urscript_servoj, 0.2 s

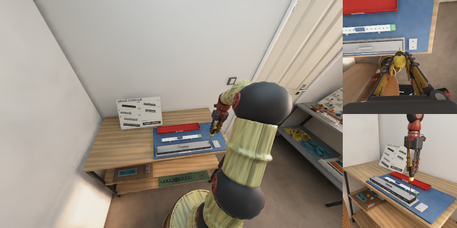R joints 40 12 14 101 0 54 155, 444 -348 240, 0 1 -100, -26 -97 -1, 30. Torso joints 252. Camera 54 156 901, 69 -28 -67, -38 -93 0
servoj([0.7031, 0.2105, 0.2487, 1.7541, 0.0071, 0.9340, 2.6969])
rq_move(196)
set_torso([0.252])

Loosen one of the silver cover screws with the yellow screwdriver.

servoj([0.7029, 0.2096, 0.2522, 1.7584, 0.0079, 0.9259, 2.6960])
rq_move(254)
